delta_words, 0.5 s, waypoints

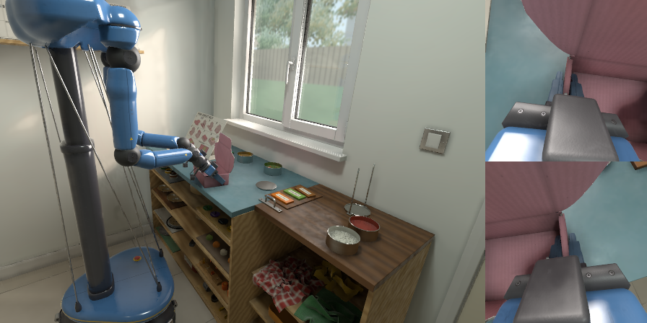R -85 566 1279, 65 72 26, 44 -6 -90, 14. L -170 559 1473, 63 70 34, 41 8 -91, 15. Base. Camera 1416, 2 33 94, 100 -5 0

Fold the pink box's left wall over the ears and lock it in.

R right 2 down 6 near 1 tipnear 1 tipright 1 close 3 L left 2 down 20 away 2 tipleft 1 close 1 B500500500
